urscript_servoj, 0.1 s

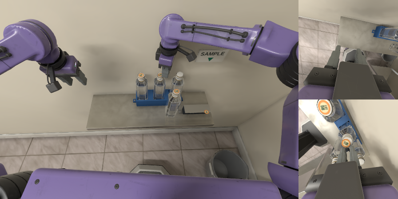R joints 111 19 68 83 -41 -94 12, 539 -48 249, 2 -1 -100, 97 -26 3, 13. L joints 103 78 92 127 -51 -114 91, 433 295 302, 21 2 -98, 8 -100 0, 44. Torso joints 784. Base. Head 3 59. Camera 119 4 705, 52 3 -85, 5 -100 0
servoj([1.9441, 0.3269, 1.1884, 1.4543, -0.7179, -1.6378, 0.2068]) # right
rq_move(220) # right
servoj([1.8021, 1.3640, 1.6058, 2.2186, -0.8940, -1.9850, 1.5921]) # left
rq_move(135) # left
set_torso([0.784])
set_base([0.000, 0.000, 0.0000])
set_head([0.0507, 1.0211])

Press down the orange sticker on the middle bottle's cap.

servoj([1.9433, 0.3248, 1.1883, 1.4516, -0.7175, -1.6382, 0.2064]) # right
rq_move(231) # right
set_base([0.000, 0.000, 0.0002])
set_head([0.0492, 1.0209])
